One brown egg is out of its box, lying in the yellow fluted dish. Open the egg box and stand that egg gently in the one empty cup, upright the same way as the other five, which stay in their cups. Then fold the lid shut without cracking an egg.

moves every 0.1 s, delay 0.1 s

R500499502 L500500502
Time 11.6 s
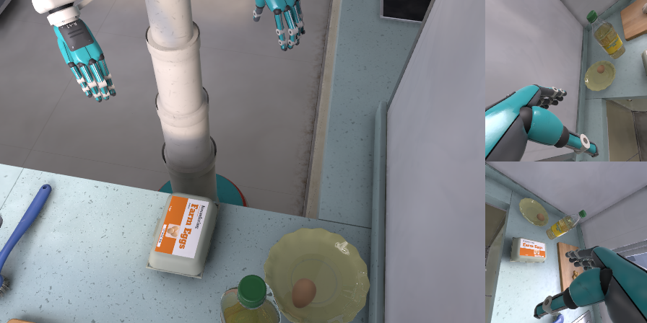C556 R450626368500600500556500417064t510492581i514569582m503570583r492570580l481569568e400594419 L515616383500600500444500583063t510508581i514431582m503430583r492430580l481431568e513608444

R500501502 L500501502
R500505501e501506499 L500505502e497506499
R500511501e501512499 L501510501e495513499
R500516502e500518499 L501516501e494518498
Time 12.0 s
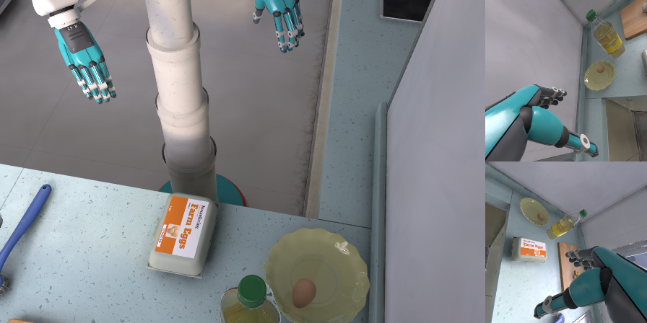C556 R450627368500600500556500417064t510492581i514569582m503570583r492570580l481569568e400595419 L515617383500600500444500583063t510508581i514431582m503430583r492430580l481431568e513609444

R501520502e501521500 L500521502e495522500
R501525502e502523501 L500525502e495523502
R500526501e502522501 L500526502e495523502
R500523502e501522500 L500523502e496522501
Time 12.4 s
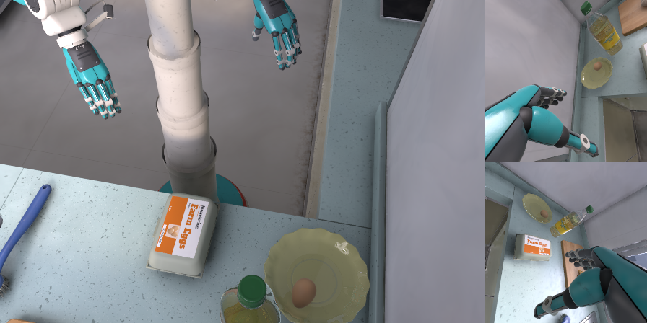C556 R450637368500600500556500417064t510492581i514569582m503570583r492570580l481569568e401603419 L515627383500600501444500583063t510508581i514431582m503430583r492430580l481431568e510617444

R500520502e500521499 L500521501e497522499
R500520501e500521499 L501521501e498522499
R500521501e501522499 L501521502e497522499
R501522502e501522500 L500521502e497522500
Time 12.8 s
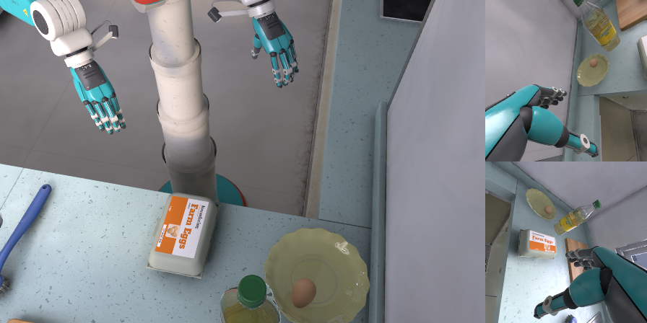C556 R450646368500600500556500417064t510492581i514569582m503570583r492570580l481569568e401612420 L515636383500600501445500583063t510508581i514431582m503430583r492430580l481431568e509627444

R501520502e500521499 L500520502e498521499
R500520502e500521499 L500521501e498521499
R500521501e501522500 L500522501e497522499
R500520501e501522499 L500520502e497522499
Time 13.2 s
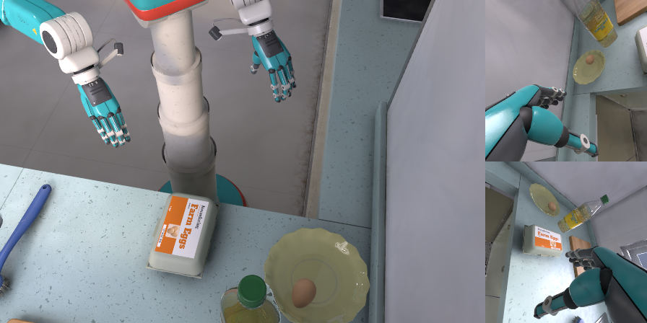C556 R450655368500600500556500417064t510492581i514569582m503570583r492570580l481569568e401621420 L515645383500600500444500583063t510508581i514431582m503430583r492430580l481431568e508636444

R500521501e500521499 L500521502e498522499
R500521502e500521499 L501521501e498522499
R500521502e501522500 L501521501e497522499
R501520501e501522499 L500520502e497522499
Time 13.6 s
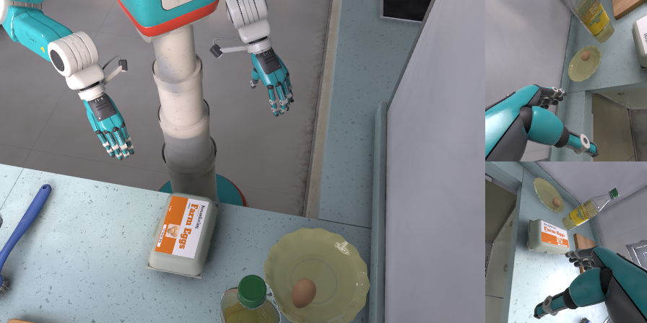C556 R450663368500600500556500417064t510492581i514569582m503570583r492570580l481569568e401630420 L515653383500600500444500583063t510508581i514431582m503430583r492430580l481431568e507645444

R501520501e500521499 L500520502e497522499
R500521502e500521500 L500521501e496522499
R500519502e500521500 L500519501e496522498
R500515501e499520498 L500515502e496521495
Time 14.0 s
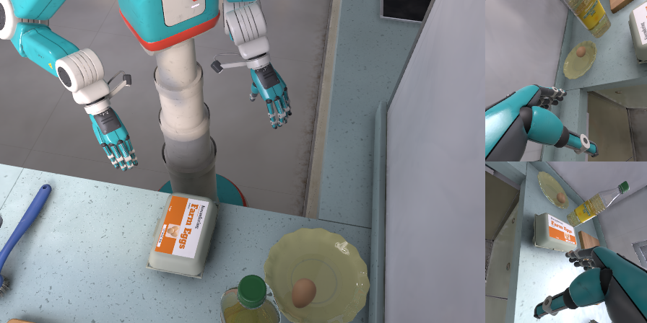C556 R450672368500600500556500417064t510492581i514569582m503570583r492570580l481569568e401639420 L515662383500600500444500583063t510508581i514431582m503430583r492430580l481431568e505654444

R500509501e500514498 L501509502e496515496
Le497506498
L500500501
hold
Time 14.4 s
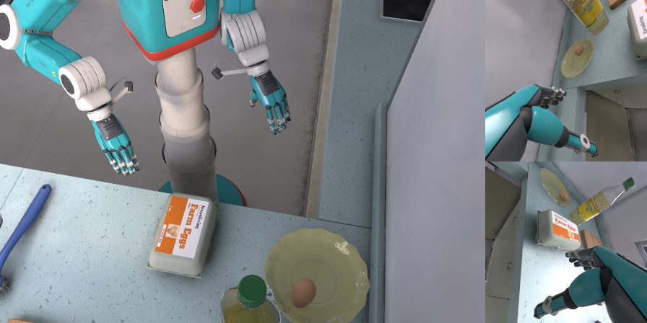C556 R450677368500600500556500417064t510492581i514569582m503570583r492570580l481569568e401645420 L515667383500600500445500583063t510508581i514431582m503430583r492430580l481431568e504661443

hold
hold
Rt503502501i500502499
Rt522516501i501508496m500506499r500502499
Rt538536493i502515492m500515496r499508497l498503498
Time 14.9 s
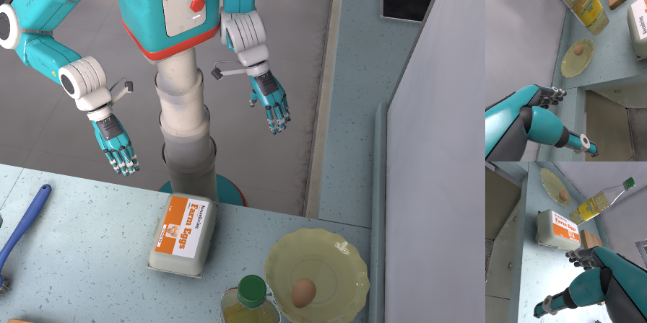C556 R450677368500600500556500417064t510493581i514570582m503570583r492570580l481569568e401645420 L515667383500600500445500583063t510508581i514431582m503430583r492430580l481431568e504660443

Rt536553479i503522485m500524490r498516492l496505497
Rt512559469m500522489r497521487l494509493
Rt492546473m500515490r498514491l494510491
Ri501503496m500507494r499508494l496507493
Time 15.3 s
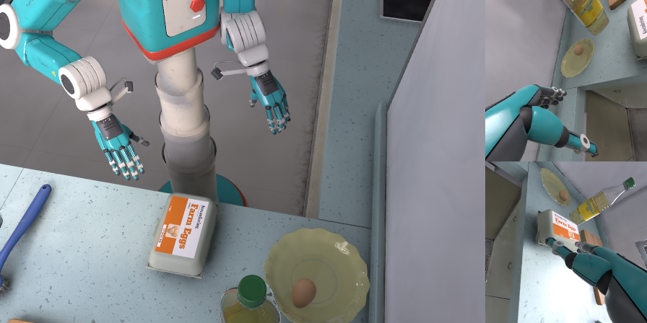C556 R450677368500600500556500417033t551550560i517592568m502595573r489589571l477575563e401645420 L515667383500600500444500583063t510508581i514431582m503430583r492430580l481431568e504661443

Rt491510493i500499501m500502498l498504496
Rt496497503i496486511m500486509r500495504
Rt496486508i494464518m500454512r501470512l501486509
Rt489477509i495448513m501435490r503442500l507458508
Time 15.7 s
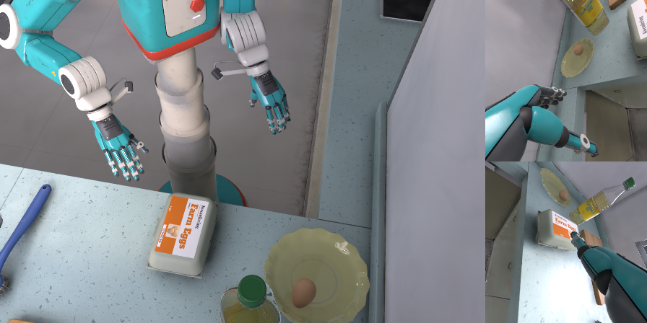C556 R450677368500600500556500417013t538565552i515585574m502592575r489590570l474580558e401645420 L515667383500600500444500583063t510508581i514431582m503430583r492430580l481431568e504661443

Rt481471502i498456505m502446473r504442475l510447489
Rt480474496i500474499m502473471r504463467l509461474
Rl505485475
Rt494492498m500498495l503498489
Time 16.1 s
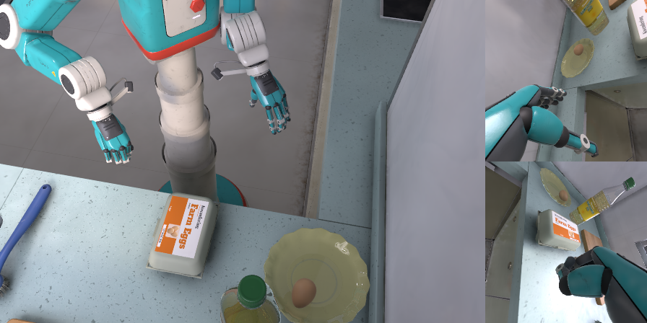C556 R450677368500600500556500417000t519535556i511536584m504529554r493527550l484526548e401645420 L515667383500600500444500583063t510508581i514431582m503430583r492430580l481431568e504661443

Rt498498499i500497499m500500496r500500496l501500496
R500500500500501499500t498499499i500496499r500500497l501500497
R500500497501504497500i500497499
R500501494503508494500t499499499l500500499
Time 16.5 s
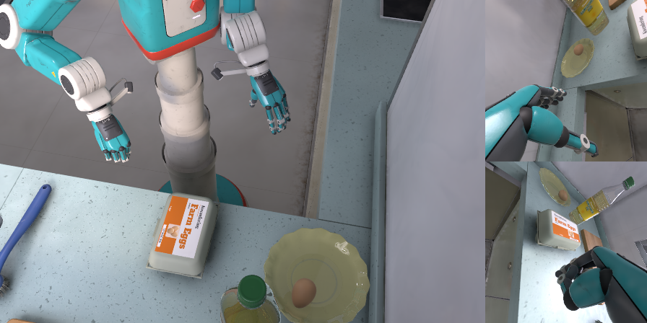C556 R450677368501600500555500416000t515530554i511533582m504529549r494526544l485526540e401645420 L515667383500600500444500583063t510508581i514431582m503430583r492430580l481431568e504661443

R499502490504512492500
R498503487505514490500
R499504486506515489500
R499505486506515489500
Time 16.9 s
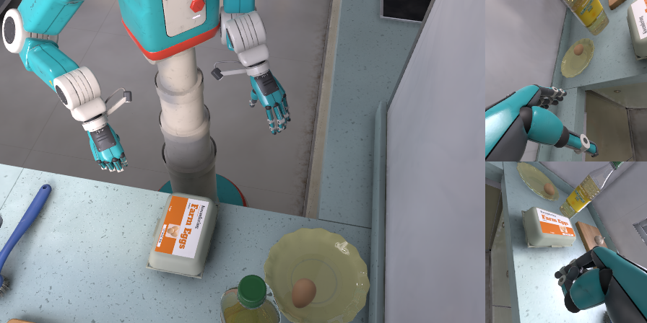C556 R450678363514599506539500408000t514529553i511531582m504529549r494526544l485526540e403647419 L515667383500600500444500583063t510508581i514431582m503430583r492430580l481431568e504661443

R499505486505516489500
R499506486505516489500i500501500
R499506486506515489500
R500507487506515489500
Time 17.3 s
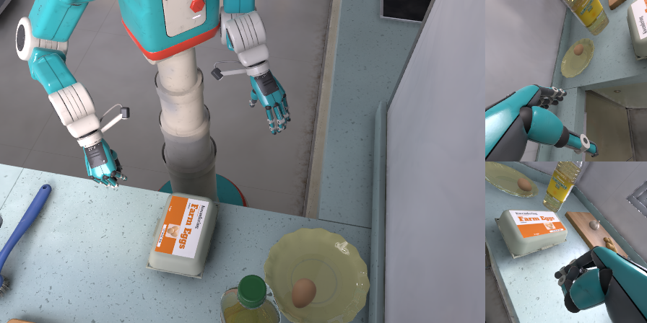C556 R450680357530595509520503402000t514529553i511531582m504529549r494526544l485526540e408651418 L515667383500600500444500583063t510508581i514431582m503430583r492430580l481431568e504661443

R500508488505516489500
R500508488505516489500i500501500
R501509488505515489500
R502509489506515489500
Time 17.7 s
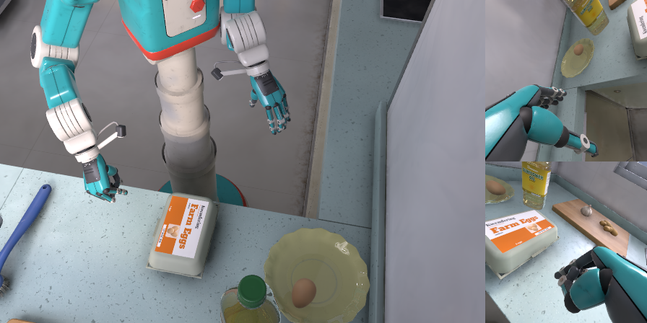C556 R450684351549587507496511401000t514529553i512530582m504529549r494526544l485526540e413655417 L515667383500600500444500583063t510508581i514431582m503430583r492430580l481431568e504661443

R503510491506516488500
R503510492506516489500
R503510492505515489500
R504510493505515489500e513505497
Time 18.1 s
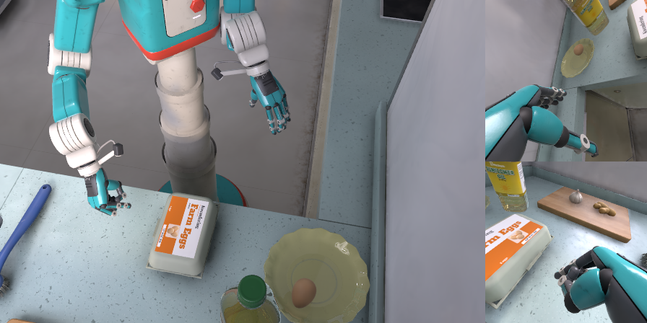C556 R451688346564577502477522405000t514529553i512530582m504529549r494526544l485526540e420658415 L515667383500600500444500583063t510508581i514431582m503430583r492430580l481431568e504661443

R505511494506516489500e507503496
R506511495506515489500e503501496
R507511497505515489500e505502497
R506510498504513491500e506502499
